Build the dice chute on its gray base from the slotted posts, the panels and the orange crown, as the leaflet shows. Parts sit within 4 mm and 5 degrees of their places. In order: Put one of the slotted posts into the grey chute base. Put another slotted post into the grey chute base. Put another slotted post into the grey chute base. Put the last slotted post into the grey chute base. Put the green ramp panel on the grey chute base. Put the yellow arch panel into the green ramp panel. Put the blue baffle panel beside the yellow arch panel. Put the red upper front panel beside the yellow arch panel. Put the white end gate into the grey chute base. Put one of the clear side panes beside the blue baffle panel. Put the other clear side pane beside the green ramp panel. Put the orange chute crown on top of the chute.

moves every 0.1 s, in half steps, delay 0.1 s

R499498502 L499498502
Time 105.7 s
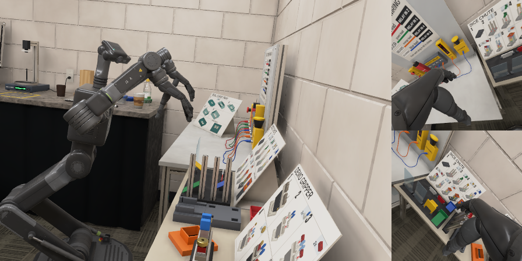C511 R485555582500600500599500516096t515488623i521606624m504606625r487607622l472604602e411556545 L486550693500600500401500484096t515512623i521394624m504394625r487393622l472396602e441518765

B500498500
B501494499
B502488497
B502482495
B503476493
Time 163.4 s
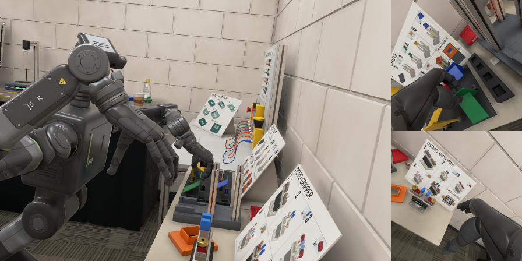C511 R480555415500600500599500490096t515488623i521606624m504606625r487607622l472604602e400557398 L517611581502598521400500509003t515462625i524445626m506445626r490460566l479461560e474564651

Lt500495500i500505500m500505500
Lt500497499i500502499m500502499
Lt500493497i499503498m500503497r500500498l500500498
Lt501488495i498505497m500504496r500500497l501500497
hold
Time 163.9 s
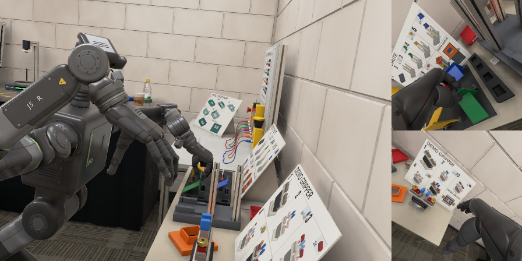C511 R480555415500600500599500490096t515488623i521606624m504606625r487607622l472604602e400557398 L517611581502598521400500509000t515461624i524446625m507447625r490460564l479461558e474564651

Li499506498m499505498r500500497l501499497
L499490502m499506498r500500497
L499478502l500500498
L500454500r500500497l500500498
L500430500
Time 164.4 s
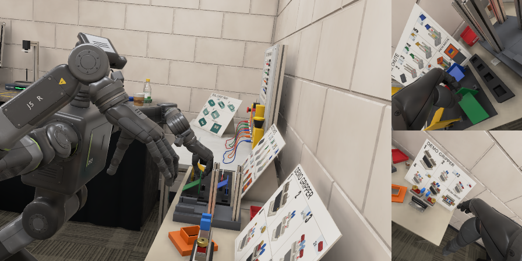C511 R480555415500600500599500490096t515488623i521606624m504606625r487607622l472604602e400557398 L517607581502598521400500509000t515460624i524447625m506447625r490460560l479460555e474563651

L500408500r500499497l500499498
L499400502
L504398495e509452484
L511400481r499499498l500499498e521450472
L521406461e534446452
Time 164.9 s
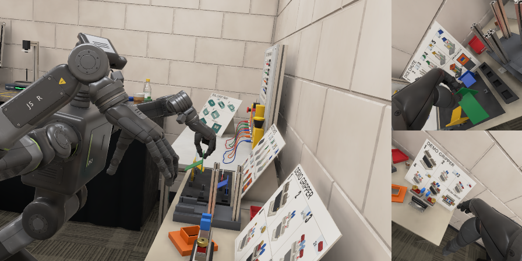C511 R480555415500600500599500490096t515488623i521606624m504606625r487607622l472604602e399556398 L518584580502598520400500509000t515460624i524447625m506447625r490459557l478459552e476552648

L531418439501500498500
L542434420499502497500r500498499
L549448408499502497500
L553454403499502497500
L554456402
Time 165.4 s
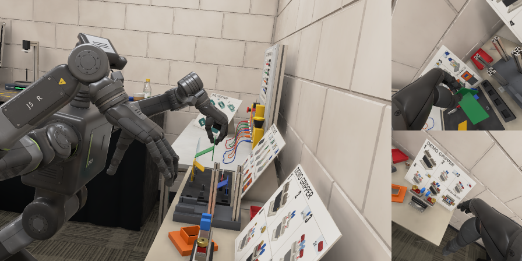C511 R480555415500600500599500490096t515488623i521606624m504606625r487607622l472604602e400557398 L528568560503598520401501510000t515460624i524447625m506447625r490457556l478459551e488542628

L552456403500502496500e532462398
L552456401
L551456404500502496500
L547460407
L541474422500502496500
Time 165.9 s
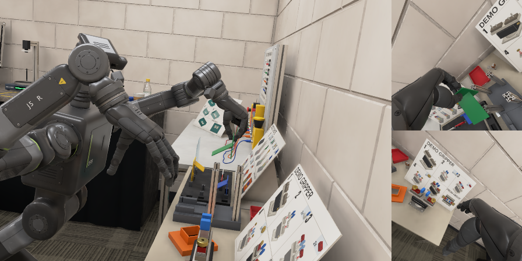C511 R480555415500600500599500490096t515488623i521606624m504606625r487607622l472604602e399556398 L541558535505598521401502511000t515460624i524447625m506447625r490457556l478459551e494534602

L533498440
L524520460499502497500
L513536481
L502534495
L499524502
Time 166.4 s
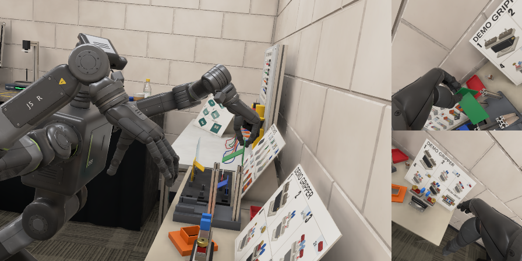C511 R480555415500600500599500490096t515488623i521606624m504606625r487607622l472604602e399556398 L547563525506598521401503513000t515460624i524447625m506447625r490457556l478459551e496537592

L497512503
L497506501
hold
L499500502
hold
